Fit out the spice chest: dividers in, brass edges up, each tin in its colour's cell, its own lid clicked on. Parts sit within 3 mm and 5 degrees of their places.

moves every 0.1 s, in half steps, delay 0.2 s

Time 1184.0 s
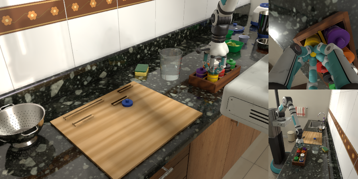C530 R592629513500600500558500582011t500486646i513495646m508511647r492511646l487495646e597484453

Rt500499500i501500500m501501500r500501500
R501492497t500499500i501500500r500501500l499500499
R499480498t500497500i503499500m502503500r499503500l497499500
R490466494t500494500i506498500m504505500r497505500l494498500
R475462488t500495500i505499500m503504500
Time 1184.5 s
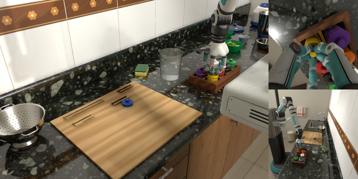C530 R592628512500600500558500582015t500484647i515495646m509513647r490512647l486495646e597483452

R450468480500498500500
R424480471m501501500
R400488464500498500500
R385494458500496500500
R380498457500496500500
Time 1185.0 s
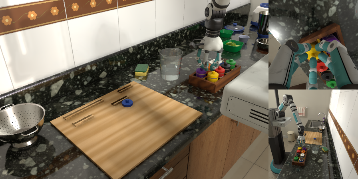C530 R581621509500600500557500582025t500479647i520494646m512517647r488517647l480493646e592478447

R379502455500496500500
R379506455499496503500
R377508456499496503500
R378508458500496500500
R380510457500496500500
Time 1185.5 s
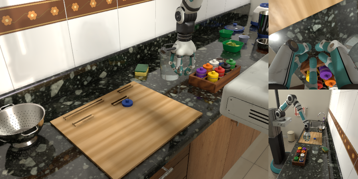C530 R548621497500600500554500584026t500479647i520494646m512517646r488517647l480493646e575477441

R380512457499496503500
R380514457499496503500
R383516457499496503500
R386518460
R404518466501498502500
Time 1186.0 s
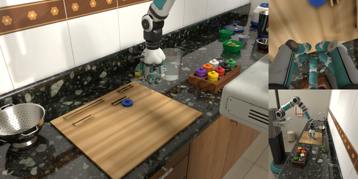C530 R510626484501600500551500586026t500479647i520494646m512517647r488517647l480493646e553486435

R425518473
R454516482499498503500
R476512490
R491506496
R500500500500500500500
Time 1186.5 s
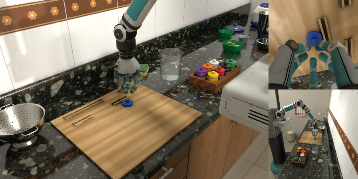C530 R489631477500600500549500587026t500479647i520494646m512517647r488517647l480493646e543494432

hold
hold
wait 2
R504498503
hold
R505498502
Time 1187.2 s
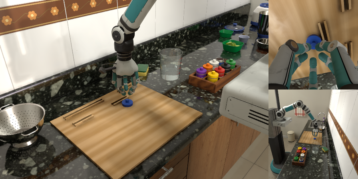C530 R488631476500600500549500587026t500479647i520494646m512517647r488517647l480493646e543495432

hold
hold
hold
R502514499
R503530501
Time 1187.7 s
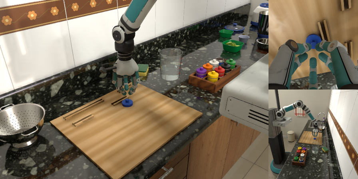C530 R488631477500600500549500587026t500479647i520494646m512517647r488517647l480493646e543495432

R503540501
R501540502
R502532499
R503518498
R503506501
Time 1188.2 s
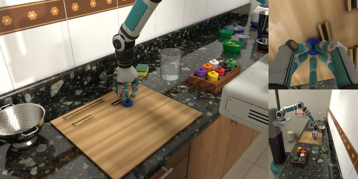C530 R488641477500600500549500587026t500479647i520494646m512517647r488517647l480493646e540502434

hold
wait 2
Rt500504500i498501500m498497500r502497500l502501500
R502500499t500505500i496501500m497496500r503496500l504502500
Rt500505500r503496500
Rt500505500i496501500m497496500r504496500l504501500
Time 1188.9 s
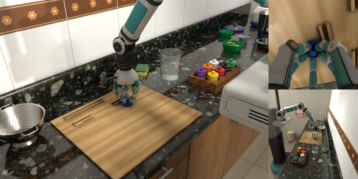C530 R488642477500600500549500587023t500481647i519494646m511516647r488516647l480493646e540502434

Rt500505500i496501500m497496500r504496500l504501500
R504496500t500505500i496501500m497496500r504495500l504501500
R504488500t500500499i496501500m500499499r500499499l504501500
R504478500t500500499i495502500l505502500
R513466502t500506497i495502497m496494496r505493495l504502497
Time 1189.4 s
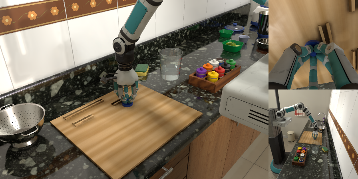C530 R488643477500600500549500587013t500486648i514495647m509512648r492512648l486495647e540502434

R526460506t500513494i488504492m490487492r511486491l512504492
R552462515t500517491i480506485m486481486r515479485l519506486
R575466525t500517490i479507485m485480485r515479484l521506486
R597468535t500517490l520506486
R611470544
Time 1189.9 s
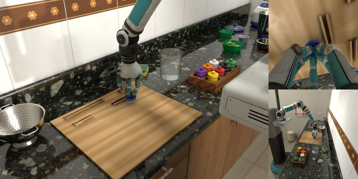C530 R494634478500600500549500587010t500488647i512496646m508511647r492511647l488496646e545495434

R618474549
R619476553
R618478556
R614478558
R614480561
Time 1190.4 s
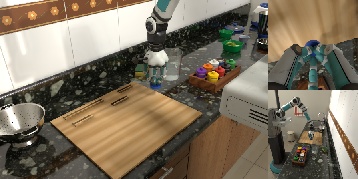C530 R527626492500600500549500587009t500488647i512496646m508510647r493510647l488496646e565483441

R613482563
R612484566
R609484570
R608484571
R607484573
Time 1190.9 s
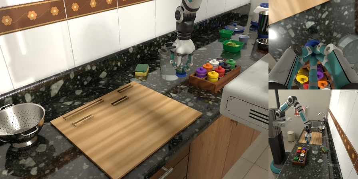C530 R555622508499600500549500587009t500488647i512496646m508510647r493510647l488496646e579481447

R603486575
R603488578
R600486582
R598488583m485482485l520505486
R594490583
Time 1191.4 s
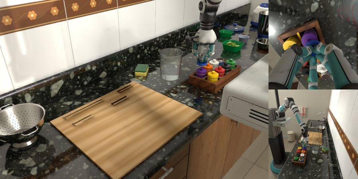C530 R587618532500600499549501587009t500488647i512496646m508510647r493510647l488496646e597489457

R588494581
R574496571
R555500559
R536502540
R521506521
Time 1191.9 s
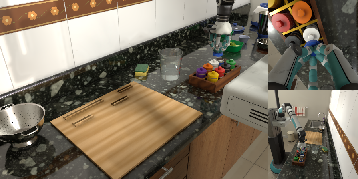C530 R611617554500600499549501587009t500488647i512496646m508510647r492510647l488496646e607506465

R508502507
hold
Ri479508485r515481485
hold
hold
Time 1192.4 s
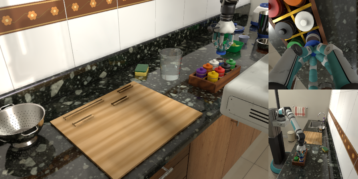C530 R615618558500600500549500587009t500488647i512496646m508510647r492510647l488496646e608511467

hold
R498498497
hold
R498496497
R498496497
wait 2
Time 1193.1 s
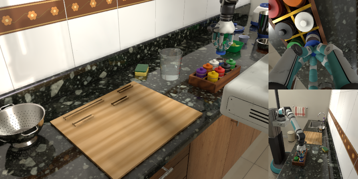C530 R614618558500600500549500587009t500488647i512496646m508510647r493510647l488496646e608510467

R502512495
R503528494
R502536495
R500536496
R500528496
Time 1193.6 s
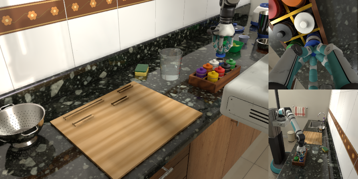C530 R614623558500600500549500587009t500488647i512496646m508510647r493510647l488496646e608513468

R501516497
R501512497
R501512497
R500512496
R500518496
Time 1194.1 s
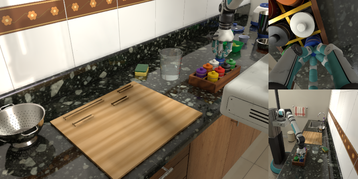C530 R614628558500600500549500587009t500488647i512496646m508511647r493510647l488496645e608516469

R500522496
R500526496i480507486m486480485r515479484l519506487
R500530496
R500532496
hold
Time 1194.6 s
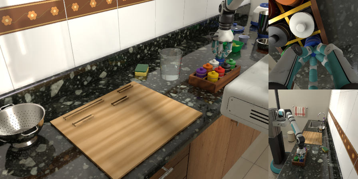C530 R614629558500600501549499587009t500488647i512496646m508510647r493510647l488496645e608518469

R502530495
R502518495
R500504496
R500500496
R500498496
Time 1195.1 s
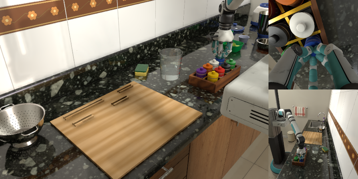C530 R614629558500600500549500587009t500488647i512496646m508510647r493510647l488496645e608517469

R501496497
hold
hold
R500500496t500515491i482506488m487483486r513481485l517505489
R500502496t500512493i486505491m489486490r511485489l513504492
R500504496t500510495i489504493m491489492r509487491l510503494
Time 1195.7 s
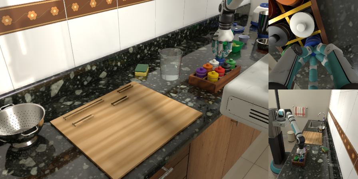C530 R614629558500600500549500587009t500488647i512496646m508510647r493510647l488496646e608517469

Rt500508496i492503495m493491494r507489493l508502496
R500506496t500507497i493503496m494492495r506491494l507502497
Rt500507497i494502497m494493496r506492495l505502497
Rt500506497i495502497m495494496r505493495
Rr505493496l504501497
Rt500504498i497501498m496496497r504495497l503501498
Rt500501499i499500499m499498499r501498499l501500499
R500508496t500499500i500500501m500500501r501500500l500500501
Ri501500500m500501500r500501500
R500504496t500499500m500501500r500501500l499500500
R500492496i501500500m501501500r499501500
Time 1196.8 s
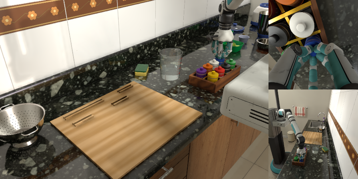C530 R614629558500600500549500587012t500486647i514495646m509511648r492511648l487496646e608517469

R500476496t500497500i503499500m502503500r498503500l497499499
R500454496t500493499i506498500m504506499r495507499l493498500
R500442496i506498500m503505499r496505499
R501460497t500496500i504499500l496499501
Rt500499500i501500500m501501500r499501500
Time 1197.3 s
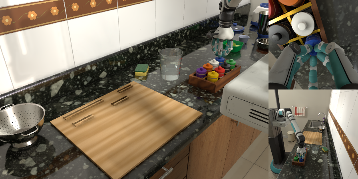C530 R614623558500600500549500587022t500481647i518494646m511515647r489515647l482494646e608511467

hold
hold
R498490497t500499500i501500500m501501500r499501500l499499500
R498478497t500495500i505499500m503504500r497504500l495498500
R496464493t500492500i508497500m505507500r495507500l492497500
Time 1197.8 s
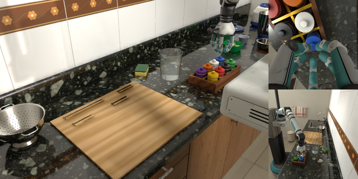C530 R614620558500600500549500587027t500479647i520493646m513517647r487517647l480494647e608510467

R493450488t500490500i511496500m506509500r494509500l490497500
R482436476t500489500i511496500m507510500r493509500l489496500
R470430462t500489500i512496500m507510500r493510500l489496500
R456430445t500488500i511496500m507510500r493510500l488496500
R442436429t500489500i512496500m507510500r493510500l488496500
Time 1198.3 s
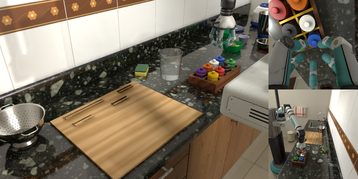C530 R612609555500600500549500587048t500468647i530490646m519526647r481526647l470490647e607501463

R438448420t500489500i511496500m507510500r493510500l488496500
R439460422t500489500i512497500m507510500r493510500l489496500
R448472435t500489500i511497500m507509500r493510500l489497500
R458480448t500488500i512497500m507510500r493510500l489497500
R472488465t500488500i511496500m507510500r493510500l488497500
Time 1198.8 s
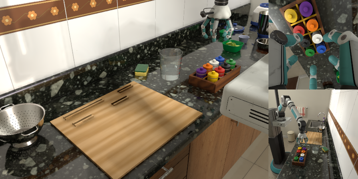C530 R597594537500600501549499587083t500450647i547485646m529540647r471540647l453484647e600479449

R483492477t500489500i512496500m507510500r493509500l488496500
Rt500489500i511496500m507509500r493509500l488496500
R500498496t500489500i511496500m507509500r493509500l489496500
Rt500488500i511496500m507509500r493510500l489496500
R501498497t500487500i511496500m507510500r493510500l489496500
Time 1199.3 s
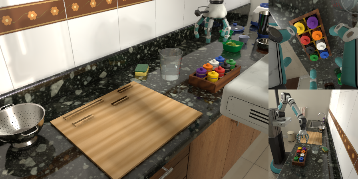C530 R590591529500600500549500587122t500431647i565479647m540556647r460555647l434479647e597473443

Rt500489500i511497500m507510500r493510500l489496500
Rt500492500i511497499m507509499r493509499l489497499
Rt500494500i508498500m505506500
Rr498503500l496499500
R503500498t500510500i494502500m497496500r503496500l505501500
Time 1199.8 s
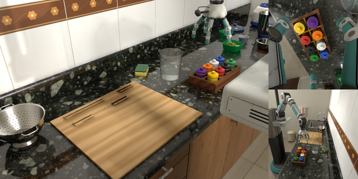C530 R590591529500600500549500587158t500413647i583473646m551571647r449571647l417473647e597473443

R509504500t500514500i489503500m494492500r506492500l509503500
R520514503t500511499i489503500m493491500r507490500l511503500
R531524506t500507499i491503499m494492499r506492499l510503499
R543534511i491503500m494492500r506492500l510503500
R555546513t500504500i490503500m494492500r506492500l510503500
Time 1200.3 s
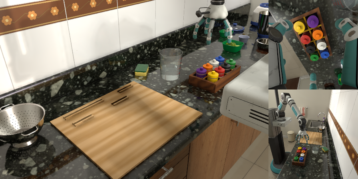C530 R592593529500600500549500587141t500424647i575475647m547565647r453564647l424475647e598474444

R563556515t500504500i490503500m494492500r506491500l510503500
R569564517t500506500i489504500m493491500r507491500l511504500
R563562515t500507500i489504500m493491500r507490500l511504500
R550554511t500508500i489504500m493491500r507490500l511504500
R531540506t500508500i489503500m493491500r507490500l511504500
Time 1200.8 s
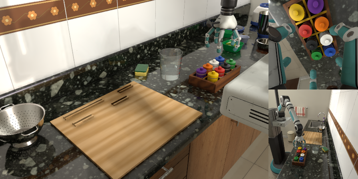C530 R609609534500600499549501587113t500432647i559481647m537551647r463550646l440481647e606485454

R516526500t500508500i489503500m493491500r507491500l511504500
R504514500t500508500i489504500m493490500r507491500l511504500
Rt500509500i489504500m493490500r507490500l512504500
Rt500510500i488504500m493490500r507490500l512503500
Rt500511500i488504500m493490500r507490500l512503500
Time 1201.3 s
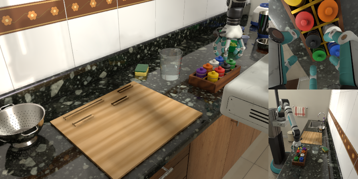C530 R615618536500600500549500587082t500444647i543486647m527538647r473537647l456486647e609490457

Rt500511500i488504500m493490500r507491500l511503500
Rt500511500i489504500m493490500r507490500l511504500
Rt500511500i489504500m493490500r507490500l511504500
Rt500511500i494502500m496495500r503495500l505502500
Rt500511500i495501500m496495500r503496500l505502500
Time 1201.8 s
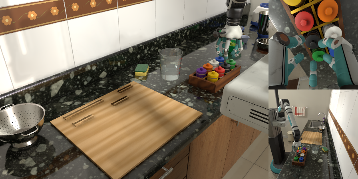C530 R615618536500600500549500587048t500461647i527492647m517523647r483523647l473491647e609490457

Rt500511500
Rt500502499i496501498m497496498r503497498l504501498
Rt500502499i495502498m497495498r503496498l506502498
R501500497t500503500i499500500m500500499r501500500l501500500
R500512496501500502500t500501500i499500500m500499500r500499500l501500500
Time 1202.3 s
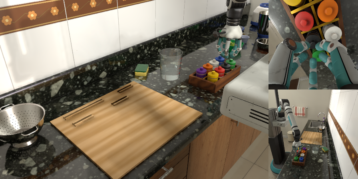C530 R615617536500600500549500587028t500474646i520494646m512517646r488517646l480494646e609490457

R500528496t500502499i498501499m499499499r501498499l502501499
R500538496t500501500i502500500m501501500r499501500l498500500
R501540497t500501500i501500500m500501500r501500500l499500500
R500532496t500501499i498500499m499499499r501499499l502500499
R501518497502500499500t500501499
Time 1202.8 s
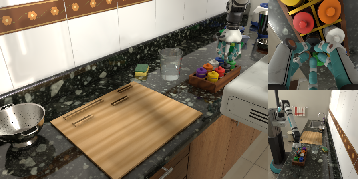C530 R615625536499600500549500587025t500477646i518494646m511515645r489515646l482494646e609495460

R499506498r501498499
hold
hold
hold
R501498497t500500502i501500502m501501502r499501502l499500502
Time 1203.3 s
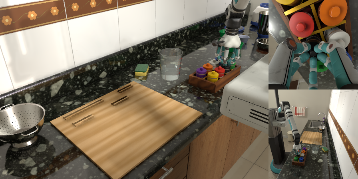C530 R615629536500600500549500587022t500478645i516494645m510514645r490514645l484494645e609496461

Rt500502502i499501502m500499502r500499502l501501502
Rt500503501m499499502r501499502
Rt500505500i496501500m498497500r503497500l504501500
Rt500506500i495502500m497496500r503496500l505501500
Rt500505500i495502500m497496500r503495500l505501500
R501496497t500505500i500500499m497496500r501498500l501500500
R501494497t500506500i500500499m500500499r500500499l500500499
